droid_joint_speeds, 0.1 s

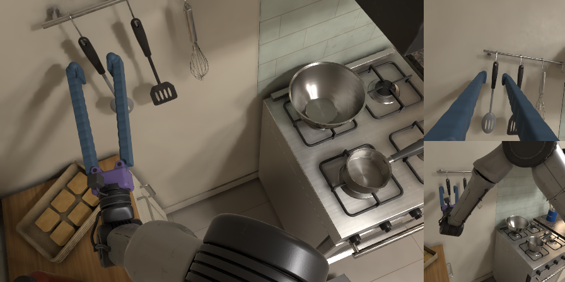R joints -44 39 108 -126 77 153, 910 412 1439, 98 -14 13, -14 -99 0, 65. Torso joints 291. Camera 297 285 2076, 45 -8 -89, -36 -93 -10

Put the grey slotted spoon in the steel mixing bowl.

[0.03, 0.04, -0.13, 0.05, -0.06, -0.09, 0.79, 0.000]
